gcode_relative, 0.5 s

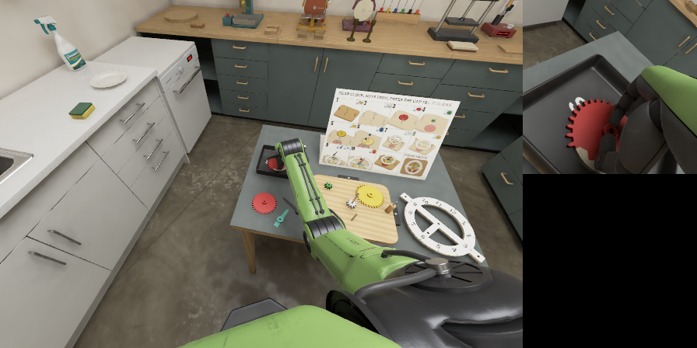R 650 -247 9, 3 -1 -100, 97 -23 3, 7, tips 18 32 106, 18 61 109, 7 45 62, -10 43 55. Base. Camera 122 -21 669, 59 -17 -79, -27 -96 0

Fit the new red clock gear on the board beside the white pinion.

G91 G1 X-12.1 Y7.6 Z34.0 A-0.2 B0.0 C0.4 S18.0
M100 (thumb) -1.0 -6.8 0.4
M100 (index) -1.1 7.4 -0.9
M100 (middle) 0.0 -1.8 8.4
M100 (ring) 0.0 -1.6 6.6
